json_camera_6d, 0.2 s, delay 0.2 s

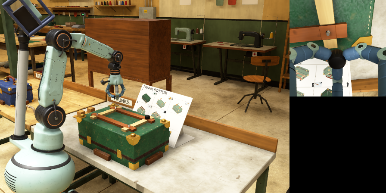R -171 10 1719, 1 95 32, -22 -31 93, 22, tips 0 -20 132, 15 9 132, -17 9 132. Base. Camera 774, -1 -95 -31
{"arm": {"position": [-0.171, 0.010, 1.719], "rotation": [-0.976, 0.075, -0.204, -0.218, -0.308, 0.926], "gripper": 0.022, "thumb": [0.000, -0.020, 0.132], "index": [0.015, 0.009, 0.132], "middle": [-0.017, 0.009, 0.132]}, "base": [0.000, 0.000, 0.000]}

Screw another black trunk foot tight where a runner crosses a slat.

{"arm": {"position": [-0.171, 0.023, 1.695], "rotation": [-0.971, 0.080, -0.227, -0.241, -0.298, 0.924], "gripper": 0.007, "thumb": [0.000, -0.009, 0.125], "index": [-0.001, -0.001, 0.120], "middle": [0.000, 0.000, 0.120]}, "base": [0.000, 0.000, 0.000]}
